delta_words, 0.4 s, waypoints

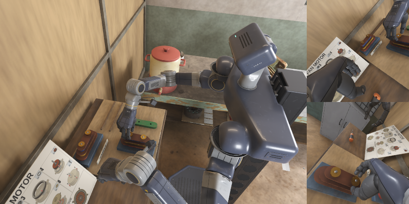R -84 793 607, 1 100 0, -36 0 -93, 33, tips 15 23 125, 24 70 125, 6 71 125, -10 40 66, -22 39 60. L -103 697 335, 1 100 0, 86 0 -52, 40, tips 15 -19 124, 21 -74 126, 4 -74 126, -12 -75 122, -27 -76 110. Base. Camera 912, 3 69 73, 100 -4 0

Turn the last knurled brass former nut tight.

R down 4 tipaway 0t500501499i500500500m500500499l501500500 L right 0 open 1t500501500i500499500m500500500r500500500l500500500 B500500500
